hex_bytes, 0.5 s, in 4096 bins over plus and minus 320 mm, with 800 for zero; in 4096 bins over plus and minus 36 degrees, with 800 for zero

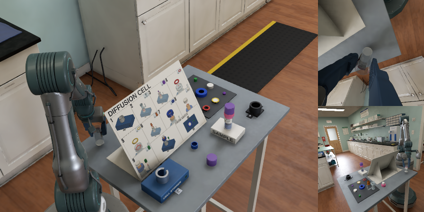R -322 1061 1124, -2 96 27, -100 0 -6, 34. Base. Camera 1146, -3 64 77, 100 5 0

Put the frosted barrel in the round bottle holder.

744800573800800800FFF800800800
